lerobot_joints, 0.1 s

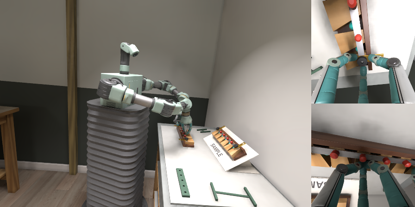R joints 73 -22 -88 58 -142 94 141, 460 258 61, 13 15 -98, -4 99 15, 0, tips 0 -5 145, 4 4 146, -5 3 146. L joints 81 76 -98 116 -126 90 -123, 378 409 69, 0 -1 -100, -74 -67 1, 30, tips 0 23 146, 21 -13 147, -19 -10 146. Torso joints 435. Base. Camera 613 -1028 547, -31 93 -21, 94 34 9
{"right_j1.pos": 73.5, "right_j2.pos": -22.5, "right_j3.pos": -88.2, "right_j4.pos": 58.3, "right_j5.pos": -142.0, "right_j6.pos": 94.4, "right_j7.pos": 141.2, "right_grip.pos": 0, "right_thumb_x.pos": 0.0, "right_thumb_y.pos": -4.7, "right_thumb_z.pos": 144.7, "right_index_x.pos": 4.3, "right_index_y.pos": 3.9, "right_index_z.pos": 145.5, "right_middle_x.pos": -5.5, "right_middle_y.pos": 3.4, "right_middle_z.pos": 146.5, "left_j1.pos": 81.2, "left_j2.pos": 76.1, "left_j3.pos": -98.1, "left_j4.pos": 116.2, "left_j5.pos": -126.0, "left_j6.pos": 90.5, "left_j7.pos": -123.1, "left_grip.pos": 21, "left_thumb_x.pos": 0.0, "left_thumb_y.pos": 22.8, "left_thumb_z.pos": 146.3, "left_index_x.pos": 21.4, "left_index_y.pos": -12.6, "left_index_z.pos": 147.1, "left_middle_x.pos": -19.4, "left_middle_y.pos": -10.3, "left_middle_z.pos": 145.7, "t1.pos": 435.0, "forward.pos": 0.0, "left.pos": 0.0, "turn_left.pos": 0.0}

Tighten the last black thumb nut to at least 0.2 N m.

{"right_j1.pos": 72.6, "right_j2.pos": -22.7, "right_j3.pos": -88.6, "right_j4.pos": 57.3, "right_j5.pos": -142.1, "right_j6.pos": 93.6, "right_j7.pos": 141.0, "right_grip.pos": 30, "right_thumb_x.pos": 0.0, "right_thumb_y.pos": 21.0, "right_thumb_z.pos": 126.1, "right_index_x.pos": -28.4, "right_index_y.pos": -17.0, "right_index_z.pos": 113.7, "right_middle_x.pos": 28.8, "right_middle_y.pos": -16.3, "right_middle_z.pos": 113.2, "left_j1.pos": 81.2, "left_j2.pos": 76.1, "left_j3.pos": -98.1, "left_j4.pos": 116.0, "left_j5.pos": -125.9, "left_j6.pos": 90.5, "left_j7.pos": -123.3, "left_grip.pos": 23, "left_thumb_x.pos": 0.0, "left_thumb_y.pos": 23.6, "left_thumb_z.pos": 146.3, "left_index_x.pos": 21.8, "left_index_y.pos": -12.1, "left_index_z.pos": 146.1, "left_middle_x.pos": -21.0, "left_middle_y.pos": -11.7, "left_middle_z.pos": 146.7, "t1.pos": 434.7, "forward.pos": 0.0, "left.pos": 0.0, "turn_left.pos": 0.0}
